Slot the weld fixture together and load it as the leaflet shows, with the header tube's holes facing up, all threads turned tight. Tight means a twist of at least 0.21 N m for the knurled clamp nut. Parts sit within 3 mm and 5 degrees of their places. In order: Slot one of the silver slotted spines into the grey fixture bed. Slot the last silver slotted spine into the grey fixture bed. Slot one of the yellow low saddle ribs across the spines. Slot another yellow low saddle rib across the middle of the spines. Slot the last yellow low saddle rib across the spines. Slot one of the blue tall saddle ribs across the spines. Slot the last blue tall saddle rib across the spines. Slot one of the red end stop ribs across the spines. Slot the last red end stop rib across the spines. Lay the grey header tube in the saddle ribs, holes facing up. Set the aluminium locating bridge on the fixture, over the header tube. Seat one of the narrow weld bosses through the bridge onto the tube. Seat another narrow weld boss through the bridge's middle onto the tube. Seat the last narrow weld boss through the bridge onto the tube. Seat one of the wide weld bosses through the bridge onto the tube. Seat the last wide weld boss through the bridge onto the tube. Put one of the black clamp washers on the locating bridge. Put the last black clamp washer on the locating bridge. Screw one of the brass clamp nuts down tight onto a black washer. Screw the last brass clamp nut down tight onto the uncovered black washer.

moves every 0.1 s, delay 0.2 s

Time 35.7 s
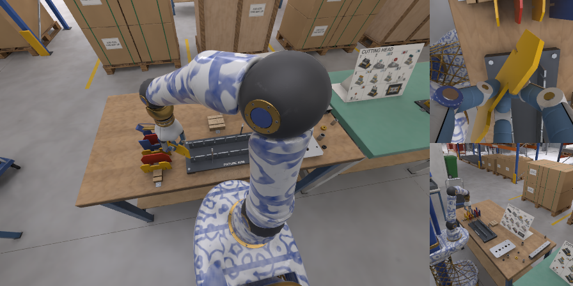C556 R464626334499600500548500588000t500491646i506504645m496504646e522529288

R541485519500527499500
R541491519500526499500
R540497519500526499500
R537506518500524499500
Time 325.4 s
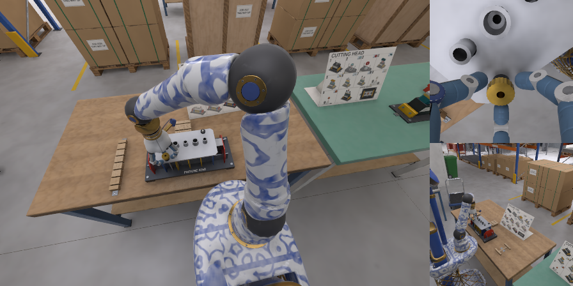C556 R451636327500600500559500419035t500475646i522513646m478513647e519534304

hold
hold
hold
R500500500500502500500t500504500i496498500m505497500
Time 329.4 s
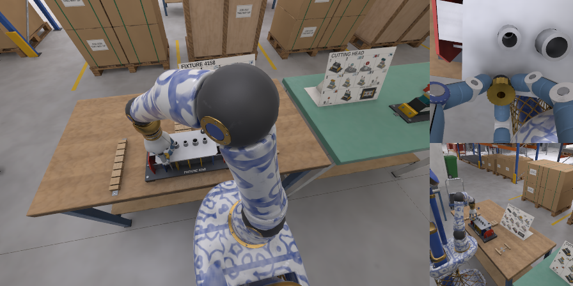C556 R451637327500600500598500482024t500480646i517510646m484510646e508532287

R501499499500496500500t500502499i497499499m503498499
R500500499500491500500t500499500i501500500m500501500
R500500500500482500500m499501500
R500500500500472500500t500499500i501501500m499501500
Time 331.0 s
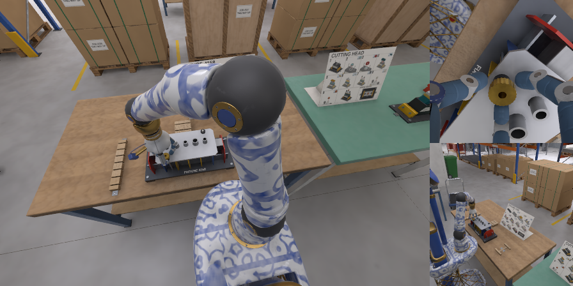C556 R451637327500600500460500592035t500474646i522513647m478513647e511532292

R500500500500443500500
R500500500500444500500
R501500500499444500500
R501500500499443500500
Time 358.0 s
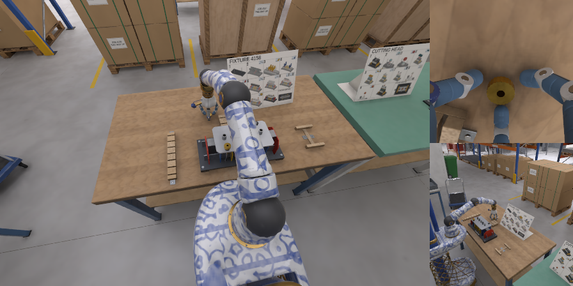C556 R491673419500600500498500600046t500469647i527515646m473516647e516580348

Rt500505500i496497500m505498500
Rt500505500i496497500m505498500
Rt500505500i496498500m504497500
Rt500505500i496498500m504497500
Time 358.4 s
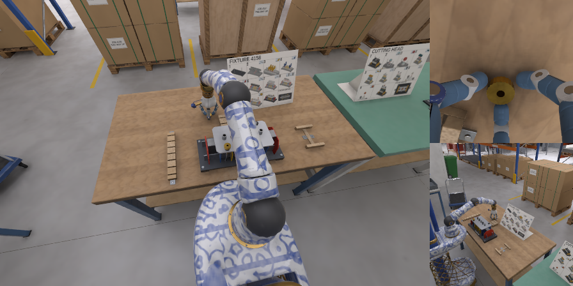C556 R491673419500600500498500600035t500475647i522513647m478513647e516580348

Rt500501500i496498500m504497500
Rt500503498i497498498m504498498
Rt500507497i492495496m509495496
Rt500512495i487492493m513493493
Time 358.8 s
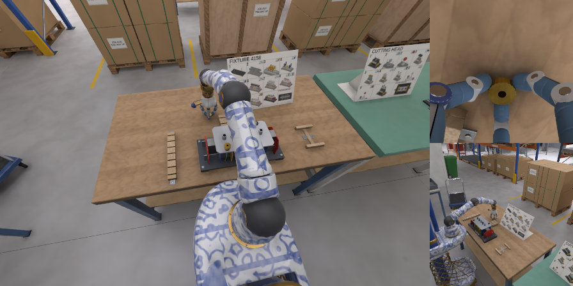C556 R491672419500600500498500600027t500479647i519511647m481511647e516579348

Ri487492493m513492493
R501495500
R501487499m513493493
R505479496500496500500
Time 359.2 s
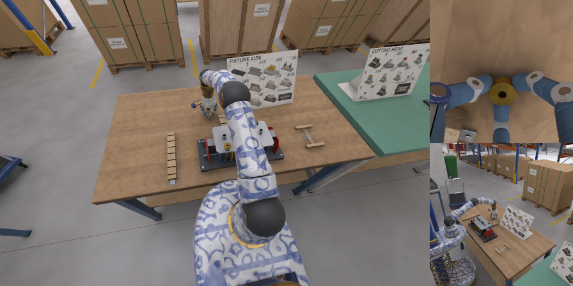C556 R491673419500600500498500600025t500481646i518511646m482510646e516580348

R511474491500490500500
R520472485499483500500
R526470480499478500500
R531471477499475500500
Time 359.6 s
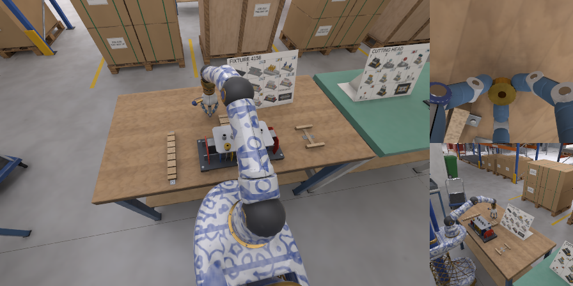C556 R493665417500600500492500600025t500480646i518510646m482510646e518573345

R532472476499473501500
R532474476499472500500
R533475476499473500500
R533476475499473500500
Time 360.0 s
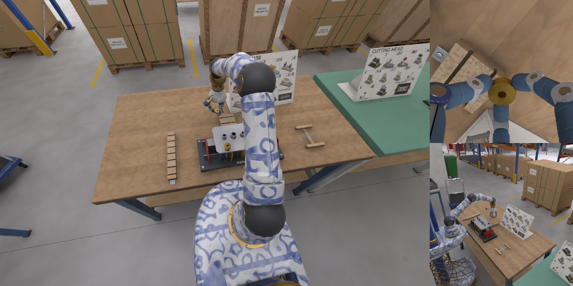C556 R505654408500600500458500591025t500480646i518510646m482510646e528559337

R533477475499473500500
R532478476499472500500
R532478476499472500500e522482474
R533479476499473500500
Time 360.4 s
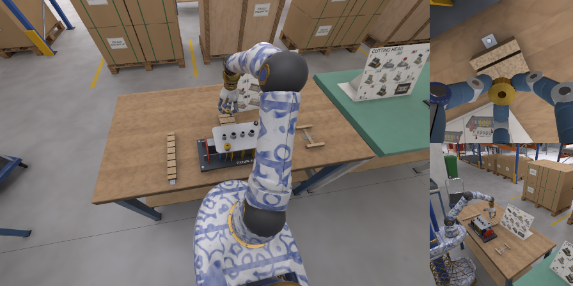C556 R519644398500600501427499568025t500480646i518510646m482510646e538547327

R533480475499473500500
R532481476499473500500
R532482476499473500500
R531485477499474500500
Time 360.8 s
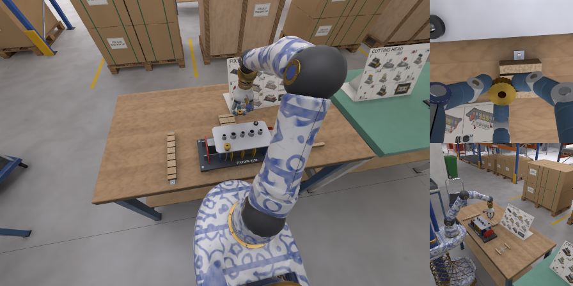C556 R532635388500600501406500534024t500480646i518510646m482510646e546540315

R528488478499476500500
R523494482499480500500
R518500487500485500500
R512507492500490500500m513494494
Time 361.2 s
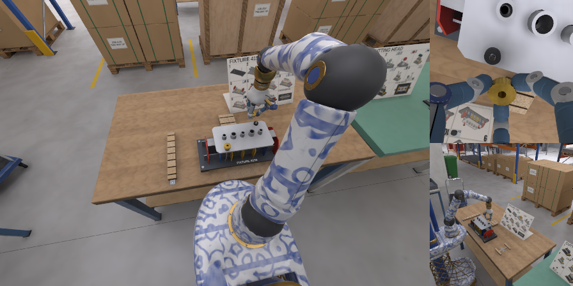C556 R545629379500600500400500497024t500480646i518510646m483510646e549535304

R505513496
R501513499
hold
hold
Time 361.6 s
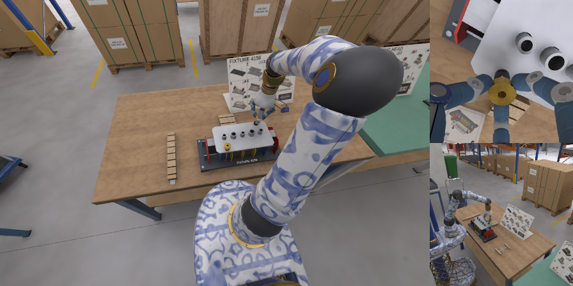C556 R550631375499600500402499482024t500481646i518510646m483510646e551534302

hold
hold
R500500500
R499501501
R498503502
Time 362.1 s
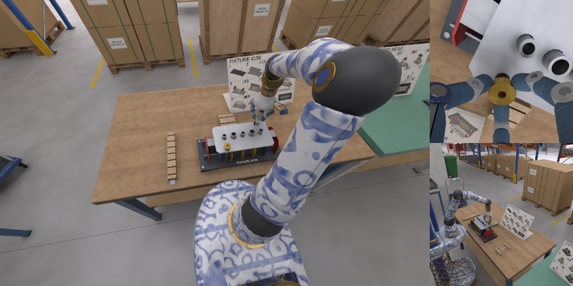C556 R550633375500600500402500482024t500481646i518510646m483510646e551534302

R497504503500499499500
R498504502
R499504501
R500505500
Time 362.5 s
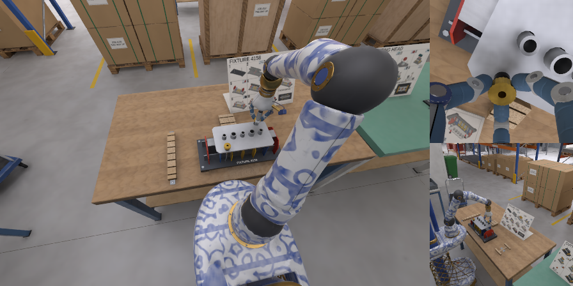C556 R549635376500600500402500481024t500481646i518510646m483510646e551535303

R500505500
R500505500
R500500500
R500499500
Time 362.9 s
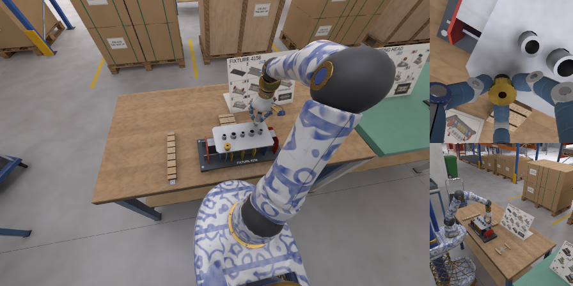C556 R549636376500600500402500481024t500481646i518510646m483510646e552535304

hold
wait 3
R500500500500504500500
R500500500500509500500
R500500499500518500500
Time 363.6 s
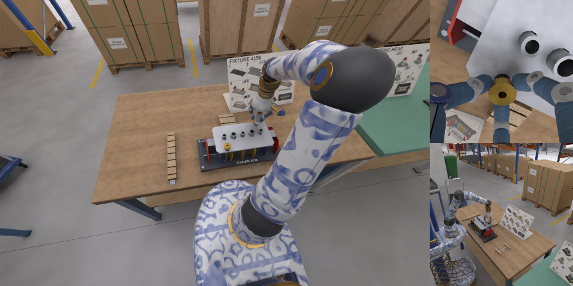C556 R549636376500600500402500481024t500481646i519510646m483510646e551535304

R500500499500529500500
R499500499500541500500i487494494
R499500499500550500500
R499500499500554500500
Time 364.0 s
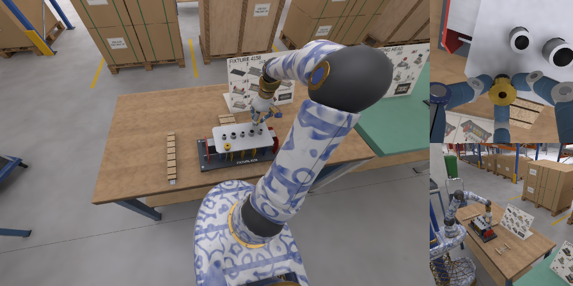C556 R549636376500600500400500506025t500481646i519510646m483511646e550535304

R499500499500555500500
R498500500500555500500
R498500500500555500500
R498500500500555500500
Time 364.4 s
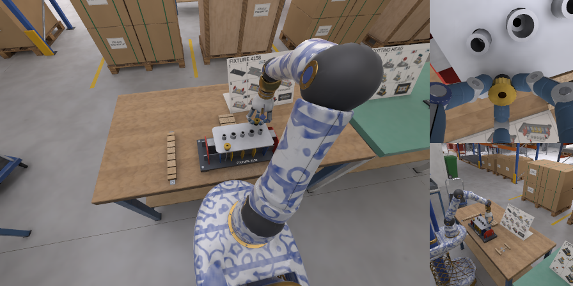C556 R549636376500600500431500573025t500481646i518511646m483510646e546534304

R498500500500555500500
R498500501500554500500
R498500501500555499500
R498500501500555499500
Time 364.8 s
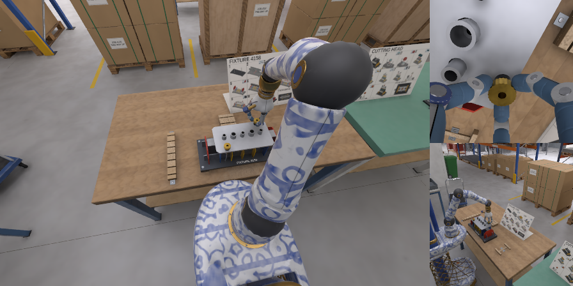C556 R549636376500600500504500600025t500481646i518511646m482511646e543534305

R498500502501555500500
R499500502501555500500
R499500502501555499500
R499500502500555499500e497500501
